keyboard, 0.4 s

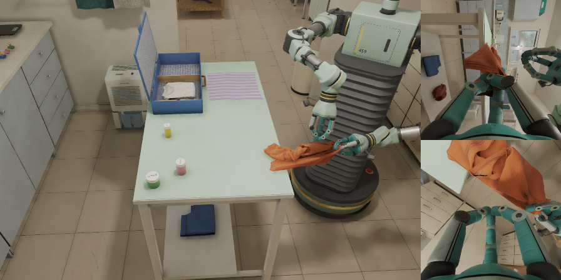R 425 875 1011, -10 94 -32, 98 14 12, 0, tips 0 -8 146, 7 4 145, -6 4 147. L 517 975 1037, -95 6 -31, 10 -87 -49, 22, tips 0 -14 138, -22 -9 134, -4 19 141. Base. Camera 1855, 0 66 75, 100 1 0

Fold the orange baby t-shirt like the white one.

L> a4 z28
